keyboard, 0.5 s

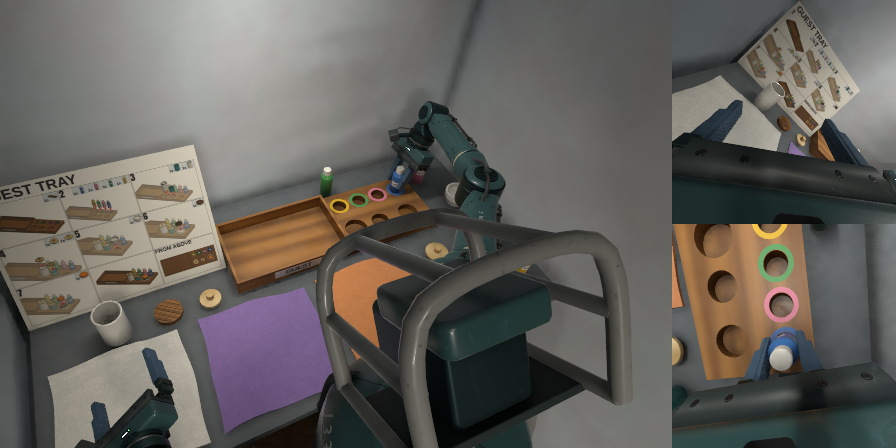R 238 841 926, -31 93 -18, -51 0 86, 33. L -284 743 294, -52 23 82, 64 -53 55, 110. Base. Camera 903, 6 74 67, 100 -8 0

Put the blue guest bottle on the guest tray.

R> z27
